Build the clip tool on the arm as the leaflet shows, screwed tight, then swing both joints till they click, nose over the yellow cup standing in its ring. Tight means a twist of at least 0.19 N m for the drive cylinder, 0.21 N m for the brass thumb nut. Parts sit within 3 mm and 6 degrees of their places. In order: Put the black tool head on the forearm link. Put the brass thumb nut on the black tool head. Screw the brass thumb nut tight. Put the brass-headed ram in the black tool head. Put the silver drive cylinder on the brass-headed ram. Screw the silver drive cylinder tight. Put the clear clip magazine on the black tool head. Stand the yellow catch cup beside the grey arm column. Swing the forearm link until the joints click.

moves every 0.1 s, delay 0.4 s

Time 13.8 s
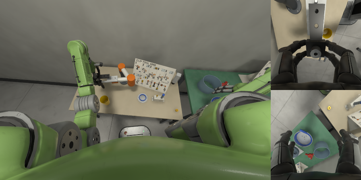C563 R649637303500600500429500570126t518426647i518574647m482574647r482426647e585599267 L424646352500600500510500400045t518530646i518469646m482469646r482531646e440611281

L514497500e505496500
L517497500
L518498500
L517498500
L514498501500501499500
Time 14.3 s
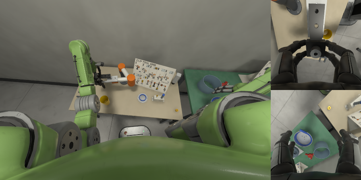C563 R649637303500600500429500570126t518426647i518574647m482574647r482426647e585599267 L426646352500600500510500400045t518530646i518469646m482469646r482531646e442611281

L509499500
L504500499
Le502487495
Le500485495
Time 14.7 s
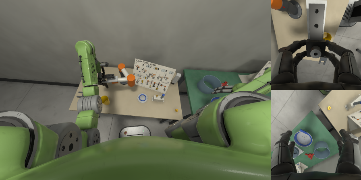C563 R649638303500600500429500570126t518426647i518574647m482574647r482426647e585600267 L433647353499600500510500400045t518530646i518469646m482469646r482531646e444612281

Le500485495
Le500485495
Le500485495
Le500485495
